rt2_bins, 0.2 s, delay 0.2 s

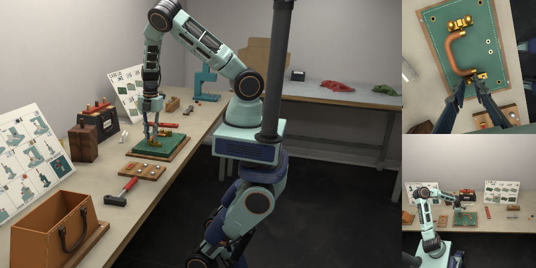R 457 -113 78, 0 0 -100, -100 -2 0, 24. Base. Camera -178 1207 638, 27 -90 -35, -95 -30 4

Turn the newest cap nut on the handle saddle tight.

0 129 128 128 127 128 216 211 128 128 128
